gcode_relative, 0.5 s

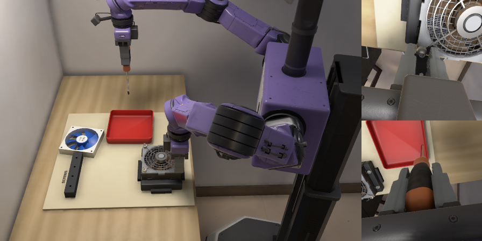R 586 -96 265, -1 1 -100, 24 -97 -1, 30. L 341 185 89, 0 0 -100, 23 -97 0, 20. Camera 187 992 948, 14 -76 -64, -98 -20 2

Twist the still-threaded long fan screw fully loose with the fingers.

T1 G91 G1 X0.0 Y0.1 Z0.0 A0.0 B0.0 C0.0 S20.2
T2 G91 G1 X-0.4 Y-0.7 Z0.0 A0.2 B0.0 C-54.8 S19.9
